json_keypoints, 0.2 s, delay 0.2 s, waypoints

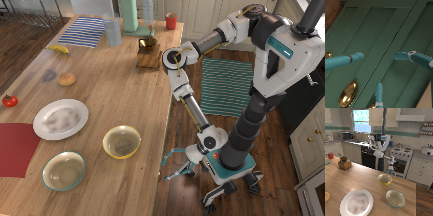R 527 94 29, 69 -6 -72, 67 -34 66, 72, tips 0 -41 200, 35 20 199, -39 23 199. Base. Camera 719 463 971, -25 -60 -76, -93 37 1
{"arm": {"points": [444.1, 101.1, 115.9, 496.0, 109.3, -1.4, 557.3, 78.4, 59.5], "thumb": [0.0, -40.9, 199.5], "index": [35.3, 20.2, 199.5], "middle": [-39.1, 22.9, 199.2]}, "base": [0.0, 0.0, 0.000]}

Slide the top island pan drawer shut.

{"arm": {"points": [389.4, 131.8, 161.8, 441.9, 139.5, 45.1, 502.2, 109.1, 105.1], "thumb": [0.0, -41.3, 199.6], "index": [36.0, 20.4, 199.5], "middle": [-36.1, 21.3, 199.1]}, "base": [0.2, -0.4, 0.000]}
